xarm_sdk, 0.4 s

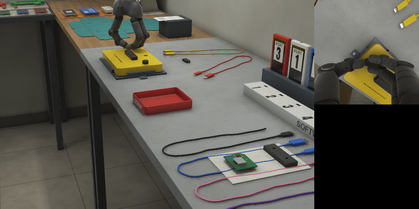R 669 -443 888, -1 0 -100, -10 -100 0, 7, tips 0 -16 157, 15 14 160, -15 13 160. Base. Camera -636 -1196 1278, 83 41 -37, 44 -90 -1
arm.set_servo_cartesian([669.1, -443.0, 888.4, -179.8, 0.6, -5.6])
arm.set_gripper_position(39)
arm.move_thumb(0.0, -16.2, 157.5)
arm.move_index(15.2, 13.8, 159.8)
arm.move_middle(-15.2, 12.8, 159.9)
base.move(0.0, 0.0, 0.0)

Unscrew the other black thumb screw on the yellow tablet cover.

arm.set_servo_cartesian([667.1, -443.2, 886.7, -179.6, 0.3, 35.9])
arm.set_gripper_position(0)
arm.move_thumb(0.0, -14.6, 157.2)
arm.move_index(15.2, 12.2, 158.7)
arm.move_middle(-15.2, 11.8, 158.6)
